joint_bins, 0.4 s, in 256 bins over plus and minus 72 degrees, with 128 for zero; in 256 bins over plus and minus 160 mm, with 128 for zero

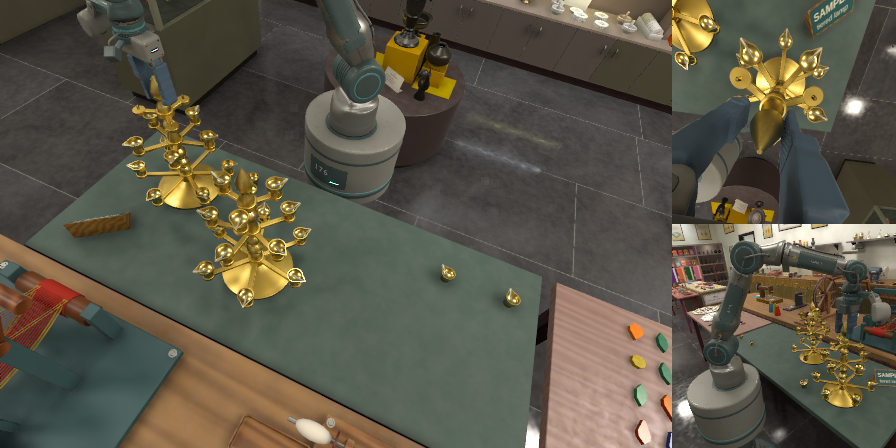R joints 35 21 86 0 73 145, 485 -315 324, -1 1 -100, 0 -100 -1, 43. Torso joints 158. Base. Camera 921 422 878, -53 -25 -81, -54 84 9

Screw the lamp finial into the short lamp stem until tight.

128 128 128 128 128 120 65 128 128 128 128
